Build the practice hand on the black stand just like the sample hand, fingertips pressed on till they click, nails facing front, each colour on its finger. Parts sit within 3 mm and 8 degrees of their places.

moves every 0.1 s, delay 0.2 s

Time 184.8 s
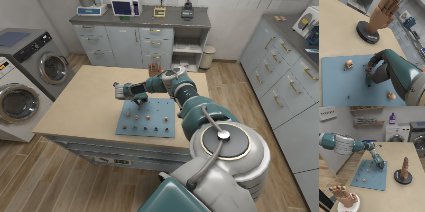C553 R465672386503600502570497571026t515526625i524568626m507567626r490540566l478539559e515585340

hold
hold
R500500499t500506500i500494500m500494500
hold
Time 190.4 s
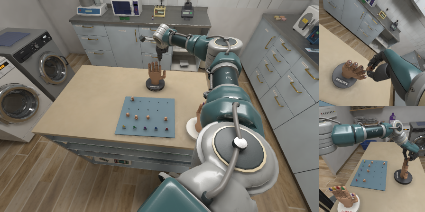C553 R497618436499600504502496600010t515534625i523559626m506558625r490543556l478542551e549558343

R500513498
R500517498
R500515498
R500510498
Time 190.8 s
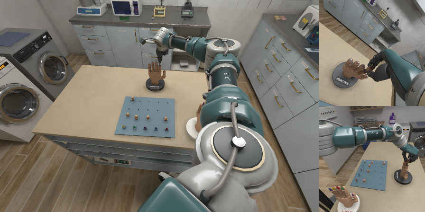C553 R497622436499600504502496600010t515534624i523559626m506558625r490543556l478542551e549560343

hold
hold
hold
Rt501507498i499495498m500498499
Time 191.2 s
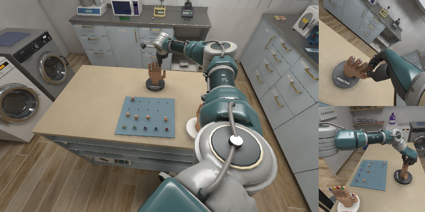C553 R497627436499600504502496600010t515534624i523559626m506558625r490543556l478542551e547562343

R500498498t500499500i500499500m500499500
Ri500501500m500501500
Rt500499500i500502500m500502500
Rt500499500i500502500m500503500
R500498498t500498500i500503500m500503500
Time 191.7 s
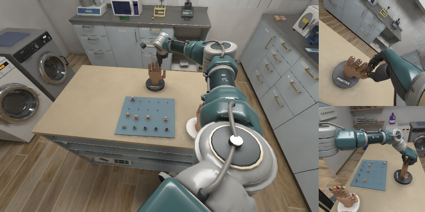C553 R497627436499600504502496600012t515532625i524560626m506559625r490543556l478542551e547562343

R500495498t500494500i500506500m500507500r500498504l500499503
R500490498
R500484497r500498507l501498506
R500481497t501499500l500499503
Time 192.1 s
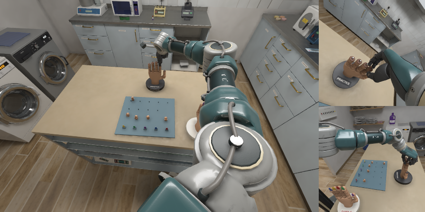C553 R497627436499600504502496600020t514529625i524564626m506563625r490542557l478542551e548561343

R501484497r500499504l500500503
R500490498l500500502
R500495498r500500502
Rl501499502
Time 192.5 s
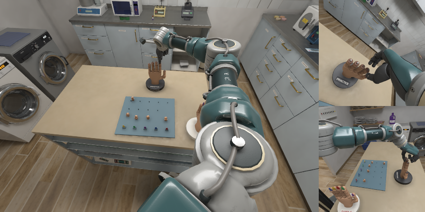C553 R497620436499600504502496600027t515526625i524568626m506567625r490540564l478540556e549560343

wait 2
Rt500499500i500502500m500499500
Rt500491501i499511502m500491494
Rt500478502i497525502m499481478
Rt500469499i493531498m500480463
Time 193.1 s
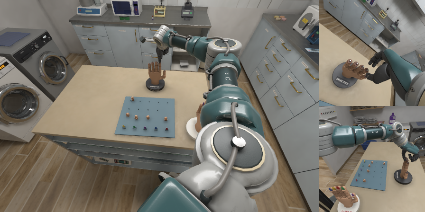C553 R497619436499600504502496600027t515526625i524568626m506567625r490540566l479539559e549559343

Rt500472497i493524496m501489462
Ri495512496m501496474
Rm500499489
Rm500499495
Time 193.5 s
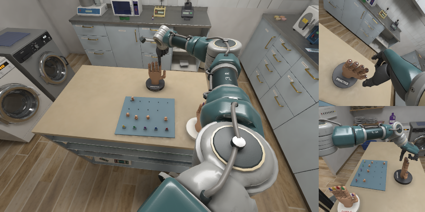C553 R497619436499600504502496600062t515495625i517600626m506545587r490540566l479539559e549559343

hold
hold
R499492497t500505501i500496501
R497485495t500510502i500488502
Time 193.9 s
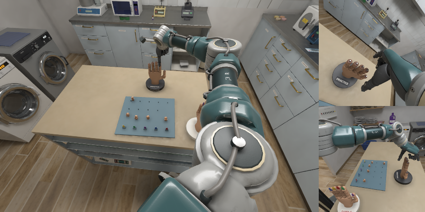C553 R497619436499600504502496600071t515488623i515605624m506544574r490540566l479539559e549559343

R488480488500499500500t500515501i500483501e500493500
R479482480500498500500t500512500i500486500e501491500
R468495472500496500500t500509500i500489500
R463513468500495499500t500510499i500488500
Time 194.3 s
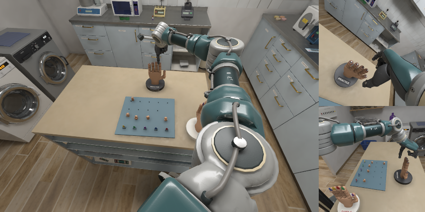C553 R494615433499600504501496600051t515501625i515590625m506544574r490540566l479539559e550559343

R460528465499492499500t500512500i500487500
R459538465499490499500t500511500i500488500
R459543464499488500500t500510500i500495500
R459546464499488500500t500509500i500495500
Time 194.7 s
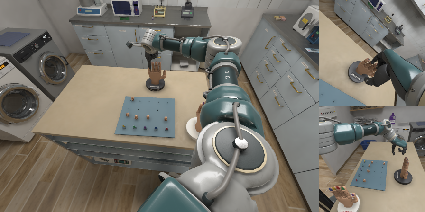C553 R479620421499600503492496600030t515514624i515575625m506544574r490540566l479539559e549558344

R460546465500489500500t500499500
R461546466500490500500t500503499i500491499m500500499r500500499l500500499e475518502
R463544468500491500500t500504500i500498500m500500501r500500501l500500501e473518501
R468541471500492499500t500505499i500498499m500500501r499500500l500500501e473518500
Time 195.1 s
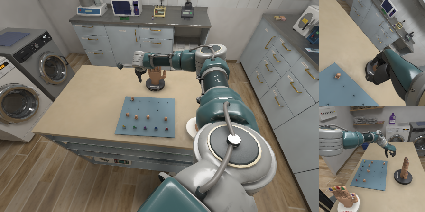C553 R463639407499600503477497597020t515521625i515569625m506543574r490540566l479539559e542565344

R475536477500495500500t501509498i501493498m500500498r500500498l500500499e477518499
R482530483500497500500t500499500i500501500m500501500r499500500l501500500
R490521490t500503500i500498500m500500499r500501500l500500499
R496513494t499497501i499505501m500500501r500500501l500500501
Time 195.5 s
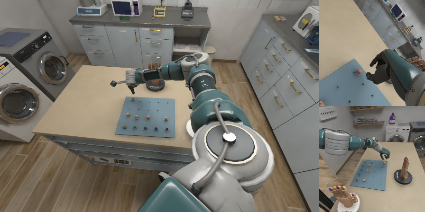C553 R451656397500600502467498595009t516529623i516562624m506543573r490540565l479539559e532572345

R499506497m500500501r500500501
R500502498
hold
hold
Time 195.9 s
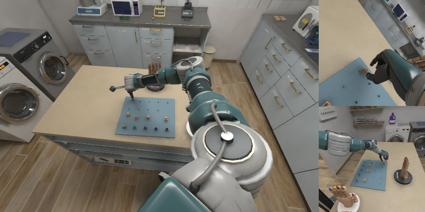C553 R449661395500600502467498594014t515526624i515567625m506544574r490540566l479539560e529576344

hold
hold
R500498499
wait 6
R501505499
R501512499501499501500
R501520499
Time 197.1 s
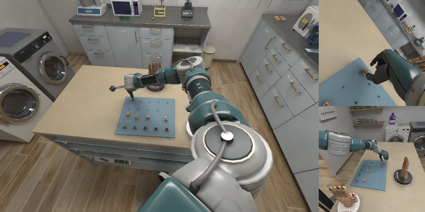C553 R449661396500600502467498594015t515526624i515567625m506544574r490540566l479539560e528576344

R501523499
R501520499
R501514498
hold
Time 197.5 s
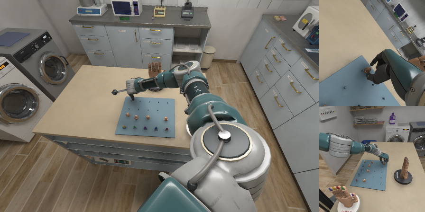C553 R449669396499600502466497594015t515526624i515567625m506544574r490540566l479539560e527580343

R500501498
R500499499
hold
hold
R500500498t500505500i500497500
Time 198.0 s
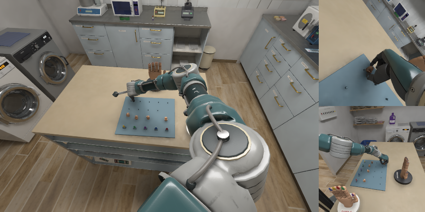C553 R449672396499600503466497594015t515526624i515567625m506544574r490540566l479539560e526582342

hold
Ri500497500
Rt500504500i500497500
Ri500496500
Rt500499500i499500500
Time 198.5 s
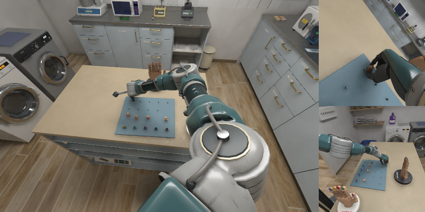C553 R449672396499600503466497594008t515531624i515564625m506544574r490540566l479539560e526582342

Rt501511497i501489497m500500498r500500499l500500499
Rt503523491i504478491m500500497r500500497l501500497
Rt504531487i506471487m500500497
Rt503529487m500500497r500500497l501501497
Rt503530487i506471486m500500497r500500497
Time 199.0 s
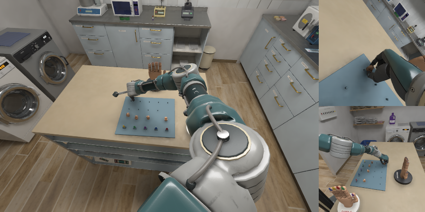C553 R449672396499600503466497594005t515533624i515562625m506544572r490540565l479539558e525582342

R500496498t503529487m500500497l501500498
R500491498m500500497r500500497l500500498
R504482501
R510473505m500500497r500501497l500500498e512483505
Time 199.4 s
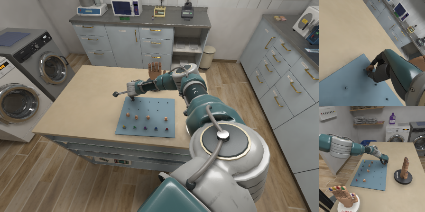C553 R449672396499600502466497594005t515533624i515562625m506544569r490540561l479540555e526582342

R520465512500502500500
R529459519500505500500m500500497r500501498l500501498
R537456524499508500500
R540454527499509500500
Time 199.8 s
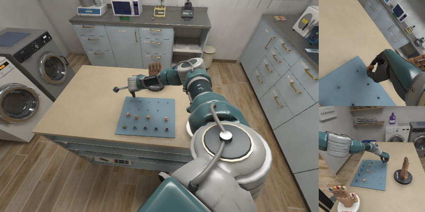C553 R453662398499600503467497594005t515534624i515562625m507544565r490541558l479540553e531576344

R541455527500509500500m500501499r500501499l500501499
R541455527500510500500
R541455527500511500500e518481499
R541456527500511500500r499501499
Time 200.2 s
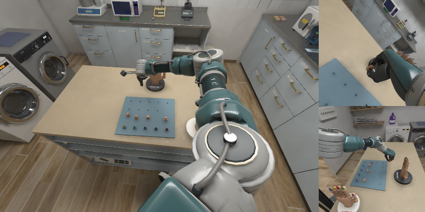C553 R468645410499600503478497598005t515534624i515562625m507544563r490541557l478541551e543568344

R541458527500511499500
R542462527500510499500
R540469527500509500500
R539479526500506500500
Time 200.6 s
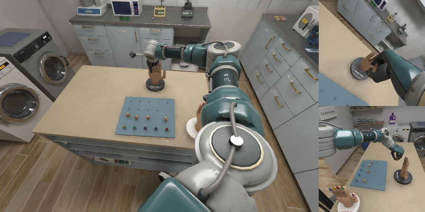C553 R487625423500600502495498600005t515534624i515562625m507545563r490542556l478542551e552560342

R534495522500504500500
R528514517501503500500
R518527510
R509530505
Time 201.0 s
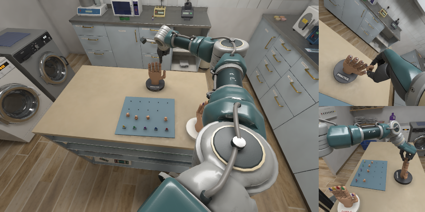C553 R502620434500600502503498600005t515534624i515562625m507545563r490543556l478542551e553560342

R503526501e490507502
R501518498
R501509498
R501503497
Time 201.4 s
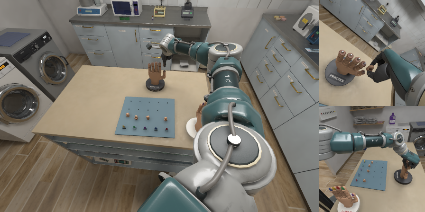C553 R505632436500600502504498600005t515534624i515562625m507545563r490543556l478542551e550562342

hold
hold
hold
hold
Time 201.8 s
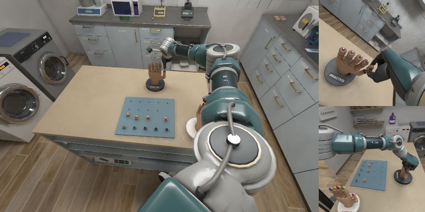C553 R505634436500600503504497600005t515534624i515562625m507545563r490543556l478542551e550563342

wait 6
R500501495501501500500
R500504494503502500500
R501507494
R500508496502501500500
R500508497
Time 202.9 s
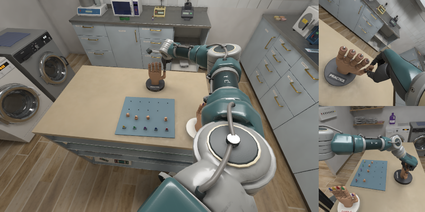C553 R505635436500600505506495600005t515534624i515562625m507545563r490543556l478542551e551563342

R499508498
R500508498
R500510497
R500512497
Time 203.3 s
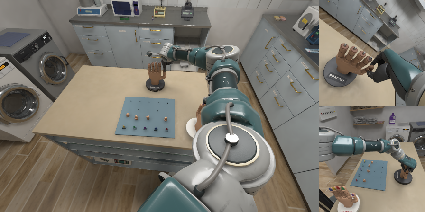C553 R505638436499600506506494600005t515534624i515562625m507545563r490543556l478542551e551565342

R500513498
hold
hold
R500503497
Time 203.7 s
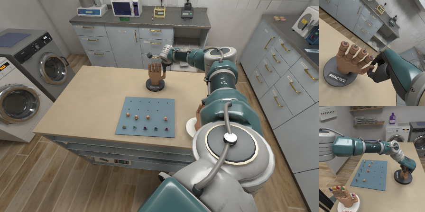C553 R505641436499600506506494600005t514534623i515562625m507545563r490543556l478542551e550566343

R500500497
R500499498
R500497497
hold
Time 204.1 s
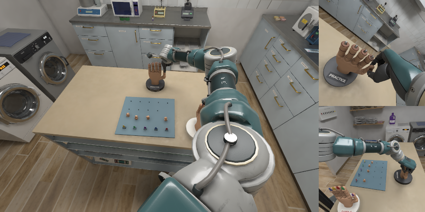C553 R505640436499600506506494600005t514534623i515562625m507545563r490543556l478542551e550566343

hold
hold
hold
hold
hold
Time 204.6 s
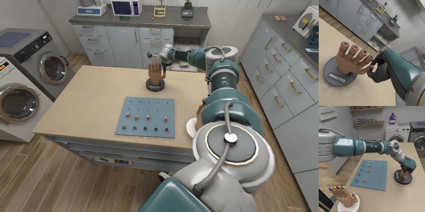C553 R505640435500600506506494600005t514534623i515562625m507545563r490543556l478542551e551565342

hold
Rt502515495i502484495
R500499497t500499500i500499500
Ri500501500
Rt500499500i500501500
Rt500498500i500501500
Rt500497500i500501500
Rt500497500i500502499
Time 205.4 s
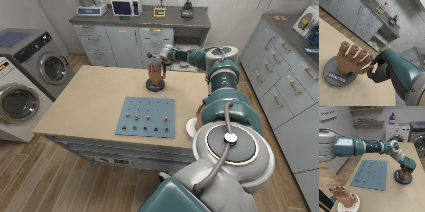C553 R505640435500600506506494600008t514532624i515565625m507545563r490543556l478542551e551565342

hold
Ri500501500m500500501r500500501
Rt501498500m500499505r500497503l500499501
Rm500498507r500498506l501498505
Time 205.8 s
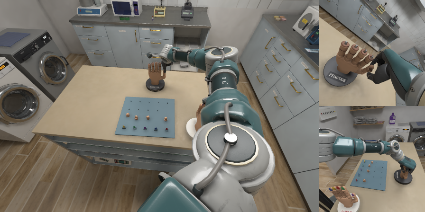C553 R505640435500600506506494600012t514529624i515567625m507545563r490543556l478542551e551565342

Rm500498505r500499504l501499504
Rt501499501m500498504r500500506l501499502
R500499498m500499503r500501504l500499504
hold
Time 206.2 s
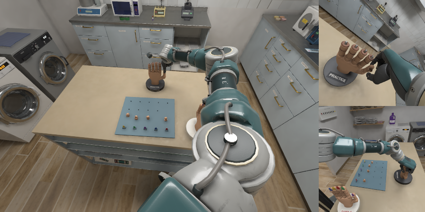C553 R505640435500600506506494600013t515527624i515567625m507543569r490540561l478540555e551565342

Rm500501502r500500502l500500503
Rl501500502
hold
Rm499501501
R500495498m499501501
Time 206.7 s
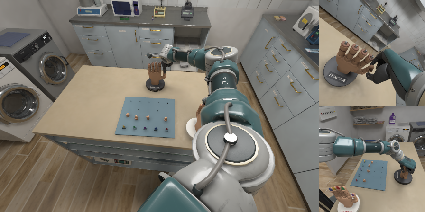C553 R505640435500600506506494600014t515526625i515567625m507543573r490540566l479539560e550565342

R500489498m500501501
R499477496
R497464493
R493458486
R487462477499501500500
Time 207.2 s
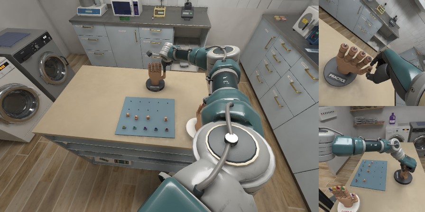C553 R505634435500600506506494600014t515526625i515567625m506544574r490540566l479539560e553563341

R480479465499502500500
R473500455499503500500e506496498
R470518447499503499500
R467526444499504499500
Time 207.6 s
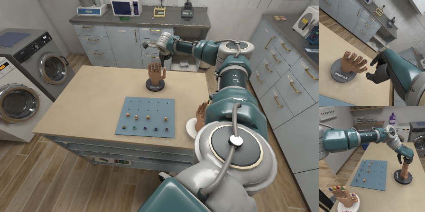C553 R499622425500600506508494600014t515526625i515567625m507544574r490540566l479539560e559559340

R467529442498504500500
R467529442498504500500
R468529443499505500500e482509506
R467529443499505500500
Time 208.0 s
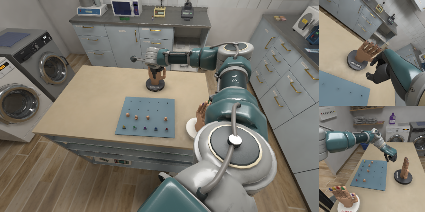C553 R487632403500600505513495599014t515526625i515567625m507544574r490540566l479539560e556562341

R466529443499504499500
R467529442499504499500
R468528445499504500500
R471527449499503500500e466521502
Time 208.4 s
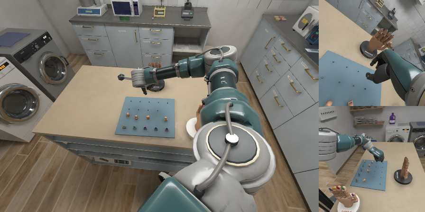C553 R475643383501600503519497598014t515526625i515567625m507544574r490540566l479539560e548566343

R476525457499502500500e468517501
R481524466
R488520477500501500500
R494516487
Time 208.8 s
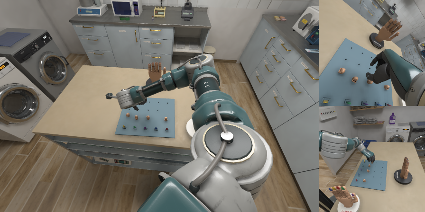C553 R463655361501600502524498597014t515526625i515567625m507544574r490540566l479539560e533576344

R498509494
R500504498
hold
hold
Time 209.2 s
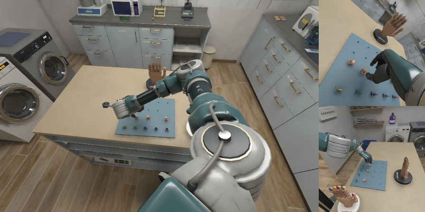C553 R461661357501600502524498597014t515526625i515567625m507544574r490540566l479539560e530579343

hold
hold
hold
hold
hold
R500500499
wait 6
R500505499
R500511499
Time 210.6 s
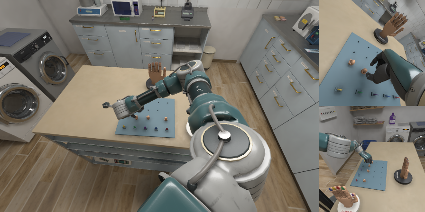C553 R461661357501600502524498597014t515526625i515567625m507544574r490540566l479539560e530579343

R500519499
R500523500
R500521499
R500513499
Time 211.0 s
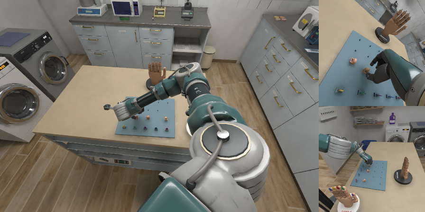C553 R461667357501600502524498597014t515526625i515567625m507544574r490540566l479539560e529581343

R500506498
hold
hold
hold
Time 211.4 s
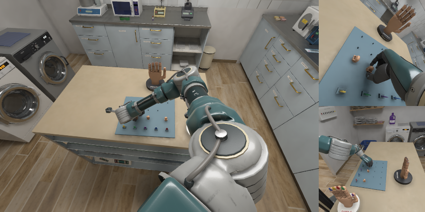C553 R460672357501600502524498597014t515526625i515567625m507544574r490540566l479539560e527585341

Rt500506500i500496500
R500500499
Rt500506500i500496500
Rt499505500i500496500
Rt500506498i501495499
Rt502518493i503483494m500500498r500500498l500501498
